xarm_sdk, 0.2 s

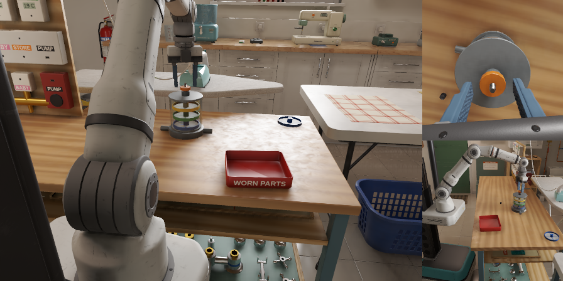R 669 140 184, 1 0 -100, 48 -88 0, 52. Base. Camera -239 -246 431, 86 28 -43, 31 -95 2
arm.set_servo_cartesian([669.3, 140.3, 184.0, 180.0, -0.3, 28.9])
arm.set_gripper_position(405)
base.move(0.0, 0.0, 0.0)

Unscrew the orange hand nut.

arm.set_servo_cartesian([669.5, 140.3, 169.7, 179.9, -0.4, 28.9])
